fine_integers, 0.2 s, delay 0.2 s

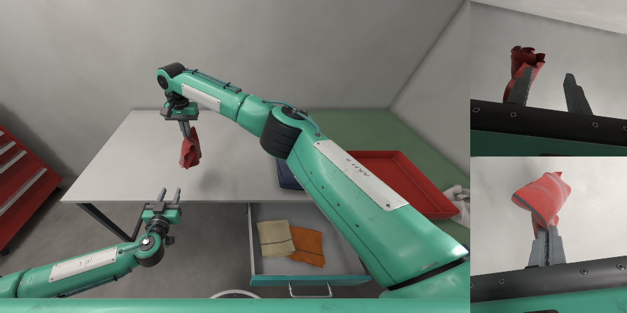R 665 189 1062, 0 1 -100, -2 100 1, 3. L 499 243 916, 99 0 -11, 0 100 -1, 44. Base. Head 0 45. Camera 136 3 1469, 70 0 -71, 0 -100 0
66535,18872,106177,243,-31382,-96,286,49888,24276,91640,-134,16843,-83,4394,0,0,0,10,7849

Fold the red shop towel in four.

66275,18645,106834,-979,-31356,-82,0,49990,24671,91876,148,16524,-186,4395,11,2,0,10,7861
